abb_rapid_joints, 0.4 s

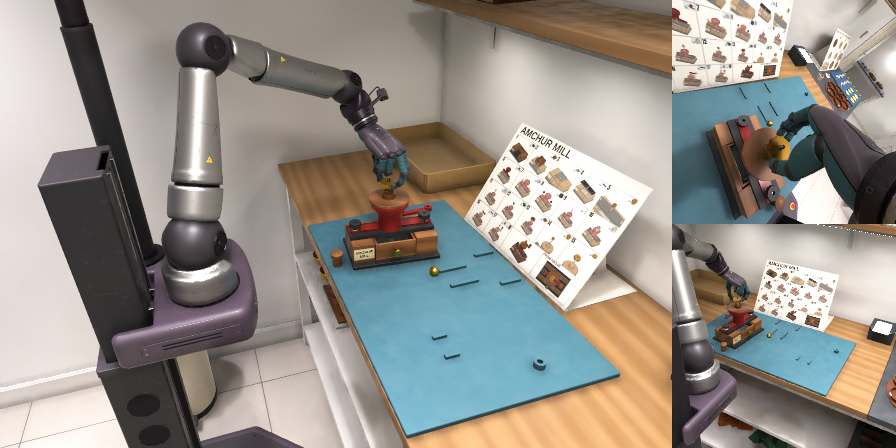R joints -59 27 -35 91 -24 66 96, 518 161 212, 0 0 -100, 52 -86 0, 35, tips 16 18 125, 24 69 125, 7 69 125, -10 43 56, -22 41 51. Torso joints 687. Base. Camera 113 -862 748, 22 83 -51, 96 -28 -5
MoveAbsJ [-58.7,27.0,-34.7,90.7,-24.4,65.9,96.1], vmax, fine, tool0;
g_MoveTo 35.4;
Set_thumb [15.9,18.4,124.7];
Set_index [24.0,68.9,125.5];
Set_middle [6.5,68.8,125.0];
Set_ring [-10.1,43.3,55.8];
Set_little [-21.8,41.4,50.7];
Set_torso [686.9];
Set_base [0.0,0.0,0.0];

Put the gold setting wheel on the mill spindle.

MoveAbsJ [-58.6,27.7,-34.6,91.6,-24.3,64.5,96.8], vmax, fine, tool0;
g_MoveTo 20.5;
Set_thumb [17.1,30.4,123.0];
Set_index [23.2,63.0,124.2];
Set_middle [6.3,62.9,123.0];
Set_ring [-10.0,42.9,56.0];
Set_little [-21.0,40.6,51.6];
Set_base [-0.1,-0.1,0.0];
